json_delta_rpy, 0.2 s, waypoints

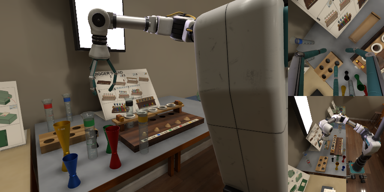R 638 -28 196, 27 -5 -96, -96 -8 -27, 77, tips 0 -45 200, 39 22 200, -39 22 200. Base. Camera -12 303 308, 71 -67 -21, -69 -72 -3

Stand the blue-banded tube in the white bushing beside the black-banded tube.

{"arm": {"position": {"x": 46.4, "y": 24.4, "z": -4.2}, "rotation": {"roll": 6.1, "pitch": -6.2, "yaw": -19.9}, "thumb": {"thumb_x": 0.0, "thumb_y": -0.2, "thumb_z": 0.0}, "index": {"index_x": 0.3, "index_y": 0.3, "index_z": 0.0}, "middle": {"middle_x": -0.1, "middle_y": 0.7, "middle_z": 0.0}}, "base": {"forward": 0.1, "left": 0.0, "turn_left": 0.0}}
